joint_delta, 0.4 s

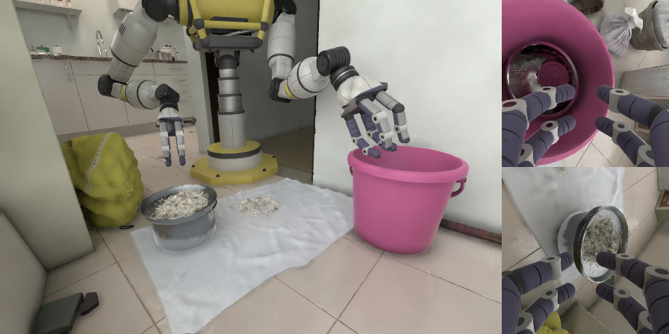R joints -30 36 -19 133 -17 -57 50, 439 -396 252, 68 -6 -73, 73 -2 68, 35, tips 30 -31 235, 29 31 235, -29 31 235, -29 -31 235. L joints 28 -16 -3 81 -26 -66 172, 948 196 332, 65 12 -75, 75 -29 60, 34, tips 29 30 235, 29 -30 234, -29 -30 234, -29 30 234. Torso joints 308. Camera 1430 -434 513, -88 34 -32, 37 93 -5

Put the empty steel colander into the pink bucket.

R501500500501500498499501t500499500i500500499m500500500r500500500 L500503466551504435508501t500500499i500500500m500499500r500500500
